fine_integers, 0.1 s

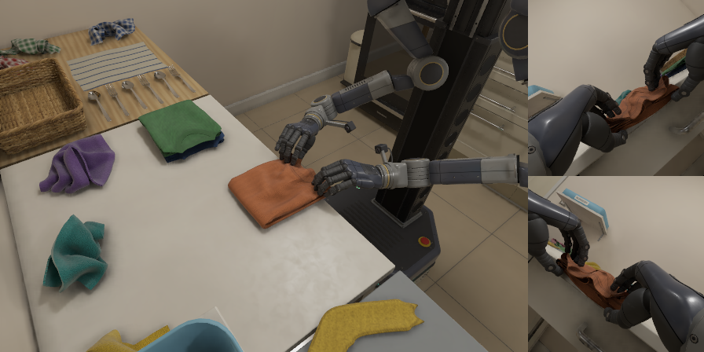R 446 -52 789, 74 35 -57, 52 24 82, 31, tips 15 22 124, 21 68 126, 4 69 125, -12 68 122, -28 90 109. L 447 62 790, 74 -34 -58, -52 24 -82, 28, tips 15 -24 124, 21 -68 125, 4 -67 125, -13 -66 121, -27 -65 109. Base. Camera 890 455 1415, -40 -58 -71, -82 57 0
44612,-5172,78913,12939,20382,10626,3137,1504,2209,12446,2136,6806,12558,379,6886,12528,-1247,6773,12171,-2765,9001,10896,44715,6207,78988,-13002,20386,-10577,2809,1509,-2440,12414,2108,-6819,12491,428,-6679,12510,-1269,-6632,12146,-2729,-6489,10931,0,0,0

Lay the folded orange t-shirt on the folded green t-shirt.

44778,-5150,79378,12939,20371,10625,2321,1504,2609,12446,2127,6205,12558,379,6386,12528,-1247,6273,12171,-2754,9018,10900,44905,6159,79386,-13003,20383,-10575,2118,1510,-2840,12414,2108,-6516,12491,428,-6179,12510,-1269,-6132,12146,-2738,-5999,10930,12,-2,0
